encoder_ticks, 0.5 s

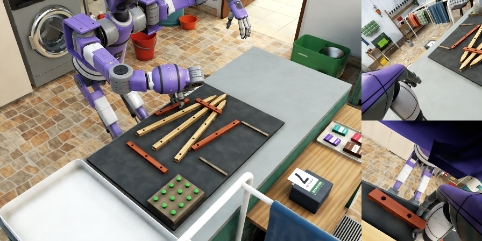R joints 116 15 -87 70 118 -103 -111, 473 -20 28, 0 1 -100, -98 19 0, 27, tips 15 26 124, 24 68 125, 7 68 126, -10 40 66. L joints 122 85 -59 106 94 -83 8, 472 387 229, 0 0 -100, -97 25 0, 96, tips 15 12 123, 21 -106 124, 4 -106 125, -13 -107 122. Torso joints 341. Base. Camera 1337 -927 1007, -52 55 -65, 73 68 0
3369,2218,1053,2842,3396,875,789,27,15,26,124,24,68,125,7,68,126,-10,40,66,3437,3012,1374,3253,3113,1108,2141,96,15,12,123,21,-106,124,4,-106,125,-13,-107,122,341,0,0,2048

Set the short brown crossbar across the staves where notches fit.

3370,2218,1053,2842,3396,875,788,3,15,32,124,24,62,125,7,60,125,-10,40,65,3437,3012,1374,3253,3113,1108,2141,96,15,12,123,21,-106,124,4,-106,125,-13,-107,122,341,0,0,2048
